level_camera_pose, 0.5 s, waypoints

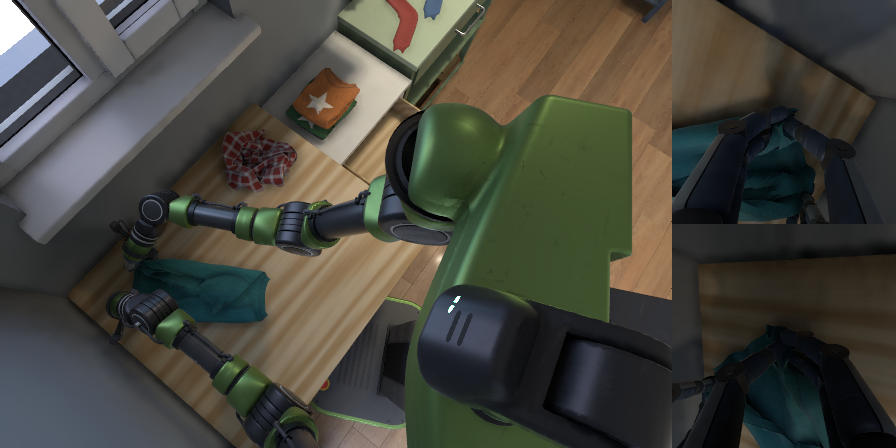R -493 1103 223, -38 92 -12, 43 29 85, 0, tips 0 -5 145, 12 5 147, -12 4 147. L -492 1103 84, -31 95 -4, -91 -28 30, 0, tips 0 6 145, 12 -4 146, -12 -5 147. Base. Camera 1918, 3 96 28, 100 -3 0
R377776306462592488543529585000t500500500i500500500m500500500 L377776271469595496409472530000t500500500i500500500m500500500 B500500500

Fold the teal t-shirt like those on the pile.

R376778300469593479564537567000t500526484i500479489m500479488 L376778277478597508407476528000t500475485i500520489m500521489 B499500500
